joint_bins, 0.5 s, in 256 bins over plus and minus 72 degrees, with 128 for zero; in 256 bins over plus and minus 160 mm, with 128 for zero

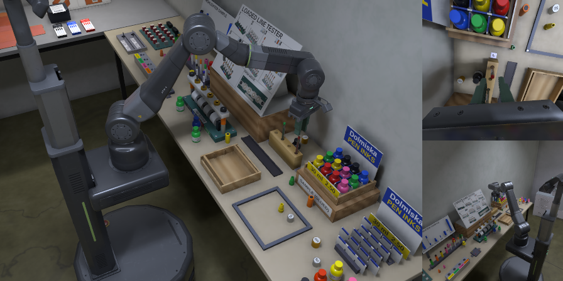R joints 25 47 54 0 80 50, 600 -318 179, 0 1 -100, -97 -26 0, 24. Torso joints 404. Base. Camera -170 -1174 1088, 33 68 -65, 89 -45 -1

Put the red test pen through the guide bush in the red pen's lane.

128 132 134 128 118 128 55 128 128 128 128
